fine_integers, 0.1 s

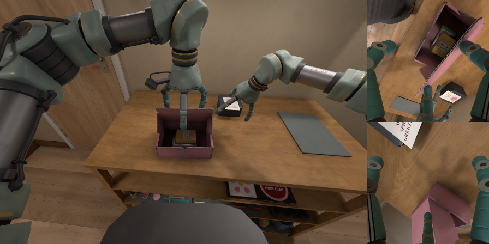R 632 -209 144, 31 28 -91, -95 8 -30, 142, tips 0 -82 147, 71 41 147, -71 41 147. L 461 3 255, 0 0 -100, 51 86 0, 110, tips 0 63 146, 55 -31 146, -55 -31 146. Base. Head 1 42. Camera 110 -1 529, 74 1 -67, 2 -100 0
63191,-20922,14428,-18769,19559,-242,14210,0,-8202,14702,7128,4097,14680,-7101,4109,14662,46076,289,25464,-8230,-30295,-58,11033,0,6322,14625,5472,-3112,14649,-5511,-3120,14589,0,0,0,168,7325

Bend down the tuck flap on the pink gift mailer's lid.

67176,-15401,12331,-19967,18890,578,14210,0,-8189,14706,7139,4052,14695,-7064,4054,14722,43334,551,22932,-8222,-30281,-27,10982,0,6268,14714,5449,-3177,14721,-5488,-3133,14693,-1,-4,2,156,7325
